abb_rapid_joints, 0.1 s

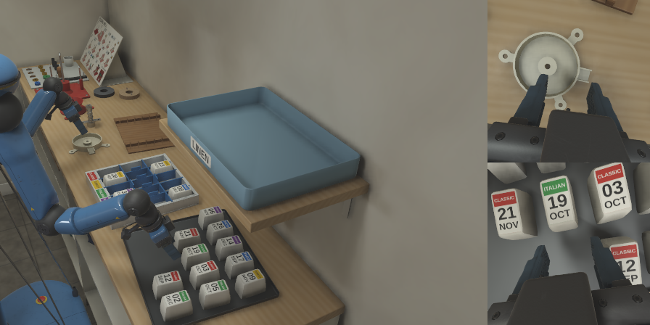R joints 45 10 113 16 -101 -31, 449 -500 102, 43 -5 -90, -14 -99 0, 58. L joints 30 -7 135 12 -108 -25, 398 350 111, 39 0 -92, 0 -100 0, 55. Torso joints 712. Base. Camera 21 -1544 1141, 45 71 -54, 86 -51 6
T_ROB_R: MoveAbsJ [44.9,9.6,112.7,15.8,-100.9,-31.2], vmax, fine, tool0;
T_ROB_R: g_MoveTo 58.2;
T_ROB_L: MoveAbsJ [30.2,-6.8,134.7,12.0,-107.5,-24.5], vmax, fine, tool0;
T_ROB_L: g_MoveTo 54.9;
Set_torso [711.6];
Set_base [0.0,0.0,0.0];

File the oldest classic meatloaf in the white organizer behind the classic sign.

T_ROB_R: MoveAbsJ [51.9,11.9,109.4,17.9,-101.3,-36.4], vmax, fine, tool0;
T_ROB_L: MoveAbsJ [30.1,-6.8,134.7,11.9,-107.5,-24.5], vmax, fine, tool0;
